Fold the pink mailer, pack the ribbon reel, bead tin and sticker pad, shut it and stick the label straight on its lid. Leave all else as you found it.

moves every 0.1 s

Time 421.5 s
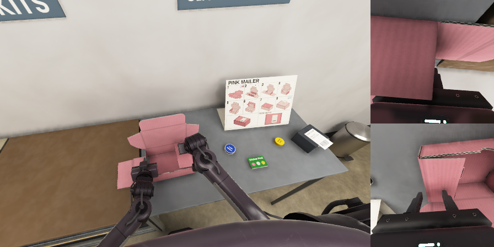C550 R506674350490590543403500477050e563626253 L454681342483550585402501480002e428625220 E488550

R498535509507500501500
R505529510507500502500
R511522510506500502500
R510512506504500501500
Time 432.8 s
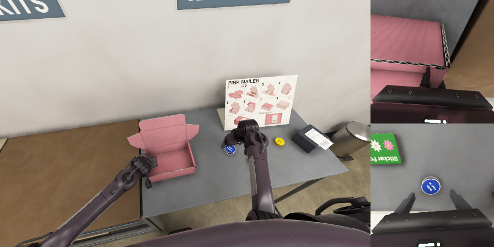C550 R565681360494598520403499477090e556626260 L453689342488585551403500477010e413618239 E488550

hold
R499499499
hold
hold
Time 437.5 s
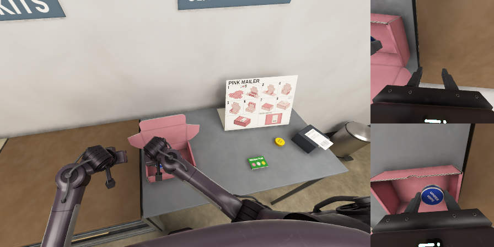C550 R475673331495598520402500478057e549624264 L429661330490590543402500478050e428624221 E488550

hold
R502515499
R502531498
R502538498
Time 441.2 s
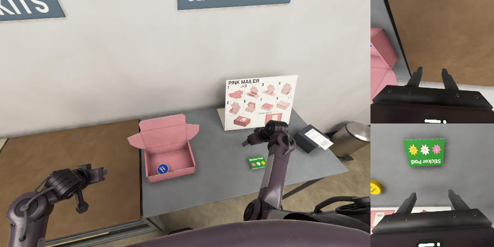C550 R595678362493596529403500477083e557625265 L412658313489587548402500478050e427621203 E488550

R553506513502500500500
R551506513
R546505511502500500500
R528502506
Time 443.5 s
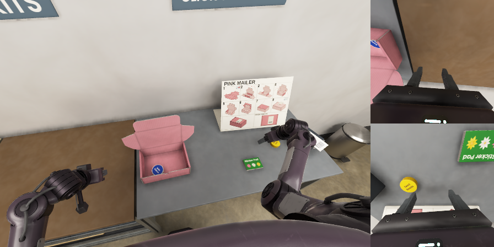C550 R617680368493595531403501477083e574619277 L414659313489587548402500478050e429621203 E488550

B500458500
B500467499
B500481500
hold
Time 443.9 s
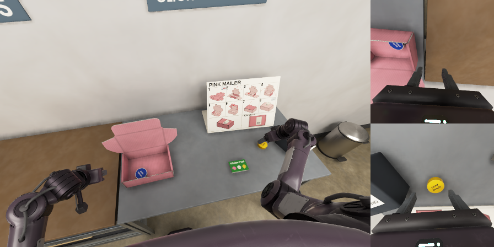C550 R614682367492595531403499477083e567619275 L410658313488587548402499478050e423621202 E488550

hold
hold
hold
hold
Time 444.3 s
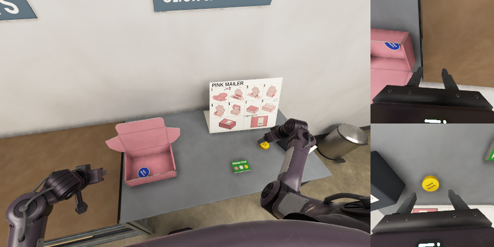C550 R616681367493595531403501477083e573619276 L413659313489587548402500478050e429621203 E488550

hold
hold
hold
hold
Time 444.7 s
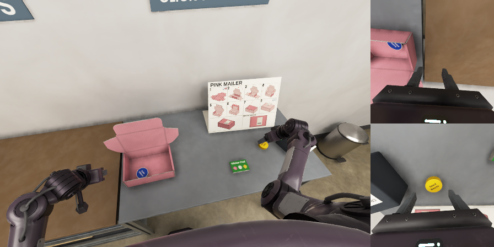C550 R615681367493595531403500477083e571619276 L412658313489587548402500478050e426621203 E488550

hold
R498516499499500500500
R497531499498500500478 L501499499
R498526498
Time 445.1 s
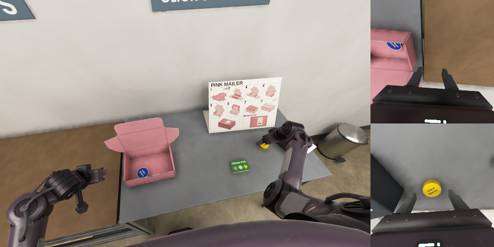C550 R615688367493595529403500477083e573618276 L412658313489587548402500478050e427621203 E488550

R499513498
R499504498
R499500498500500499500
hold
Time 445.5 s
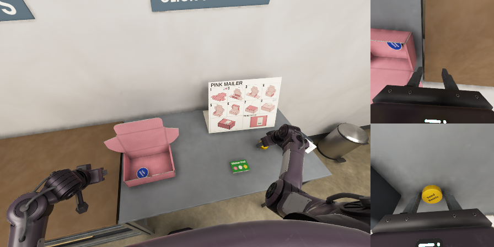C550 R614692367493595529403500477061e574618276 L412658313489587548402500478050e427621203 E488550

R500499499500500500487
hold
hold
hold
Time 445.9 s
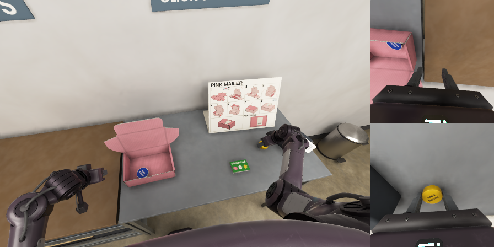C550 R615692367493595529403500477050e574618276 L412658313489587548402500478050e427621203 E488550

hold
hold
R494479498500500500494
R486462496
R470468491
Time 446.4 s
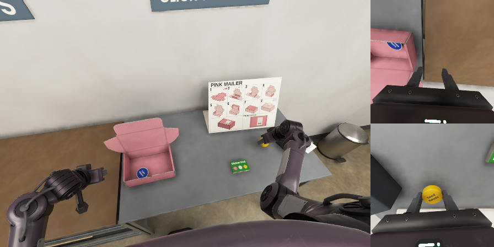C550 R612684367493595529403500477050e570620274 L412658313489587548402500478050e426621203 E488550

R454483487
R446490486
R445491486
R446492486
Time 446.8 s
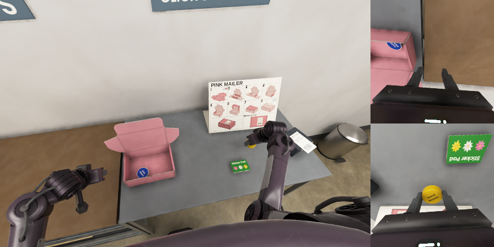C550 R591678361494595529403500478050e558625264 L412658313489587548402500478050e427621203 E488550

R447492486
R447493485
R447493486
R447492486
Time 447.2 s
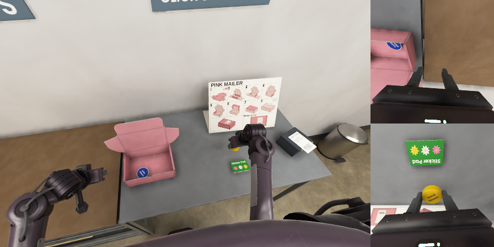C550 R564675355494595529403500478050e552627252 L412658313489587548402500478050e427621203 E488550

R447492486
R447492486
R447492486
R448493486
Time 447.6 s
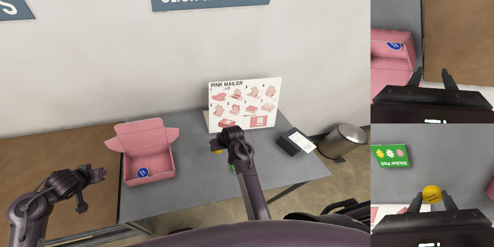C550 R541671349494595529403500478050e556627244 L412658313489587548402500478050e427621203 E488550

R448493486
R447493486
R446493487
R446496486
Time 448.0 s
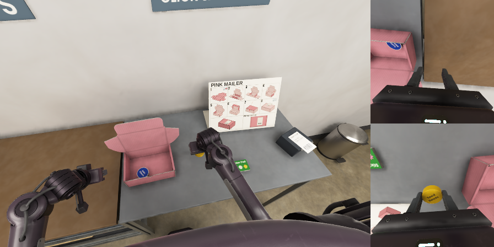C550 R517669344494595529403500478050e563627247 L412658313489587548402500478050e427621203 E488550

R447498485
R449498486
R454499487
R472499492
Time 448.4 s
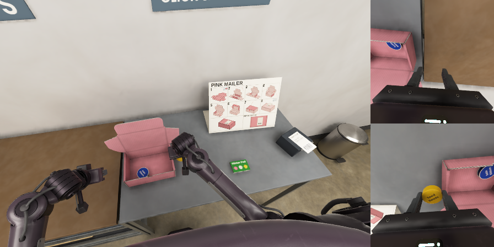C550 R496669338494595529403501477050e563626257 L412658313489587548402500478050e427621203 E488550

R491499497
R500499499
hold
hold
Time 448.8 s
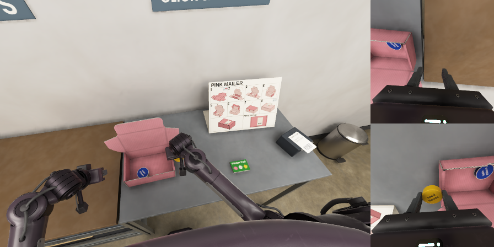C550 R495669338493595529403500477050e562626258 L412658313489587548402500478050e427621203 E488550

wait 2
R501499499
R502499499
R503500499
hold
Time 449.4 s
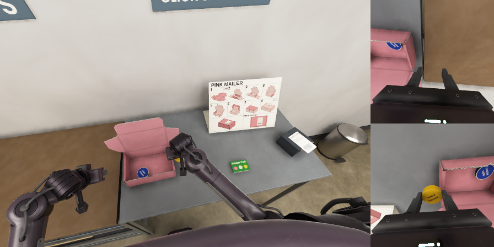C550 R496669338493595529403500477050e562626257 L412658313489587548402500478050e427621203 E488550

R502499499
hold
hold
B500503500
B499512500
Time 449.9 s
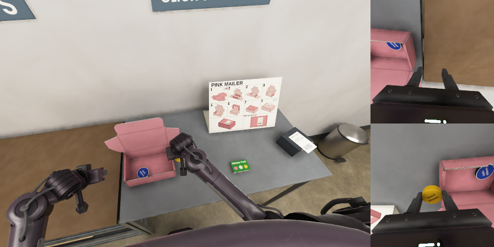C550 R495669338493595529403500477050e562626257 L412658313489587548402500478050e427621203 E488550

B498526500
B497538500
B497544501
B497543501
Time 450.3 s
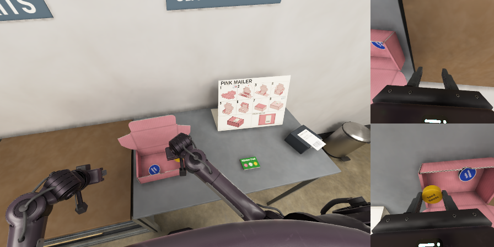C550 R495669338493595529403500477050e565626258 L412658313489587548402500478050e430621204 E488550

B497536500
B498524500
B499510500
hold
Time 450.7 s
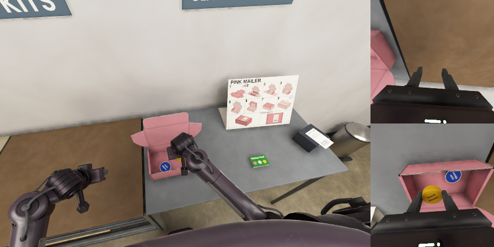C550 R498669339494595529403500477050e564626257 L414658314489587548402500478050e429621204 E488550

hold
hold
hold
hold
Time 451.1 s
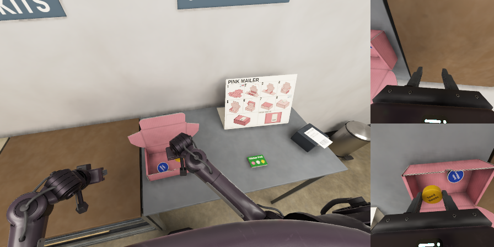C550 R495669338493595529403500477050e562626257 L412658313489587548402500478050e427621203 E488550

hold
hold
hold
hold
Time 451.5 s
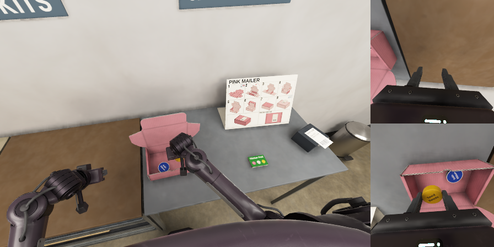C550 R496669338493595529403500477050e562626257 L412658313489587548402500478050e427621203 E488550

R502519500
R501539500
R501546499
R501542499
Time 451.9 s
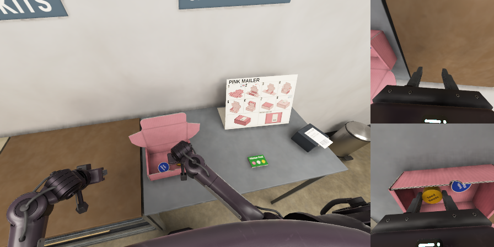C550 R496682338494595529403500477050e562626256 L412658313489587548402500478050e427621203 E488550

R502530499
R501515499500500500511
R501505499
hold
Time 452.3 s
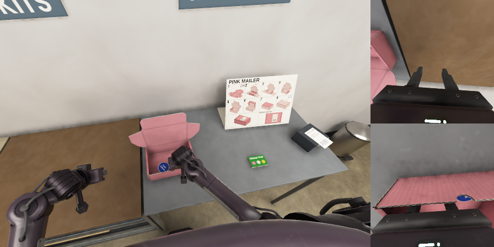C550 R496691338494596529403500477050e561626256 L412658313489587548402500478050e427621203 E488550

hold
hold
hold
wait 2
R501475499
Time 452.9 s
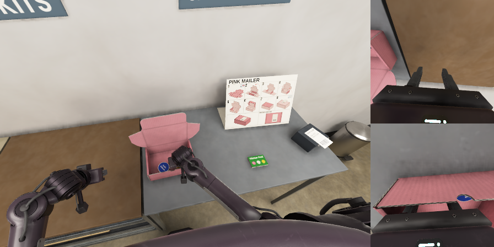C550 R496690338494596529403500477061e561626256 L412658313489587548402500478050e427621203 E488550

R502453499
R506448500
R513456500500501500540
R529471501500501500540
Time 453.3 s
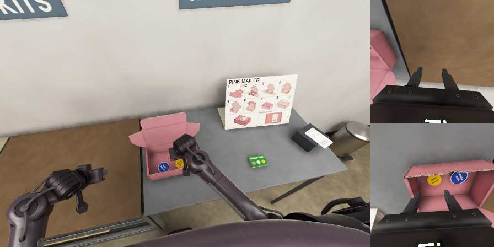C550 R499671339493595529402500478061e563626256 L412658313489587548402500478050e427621203 E488550

R544488501500500500540
R553498501500500500540
R556501501500501500540
R557502502
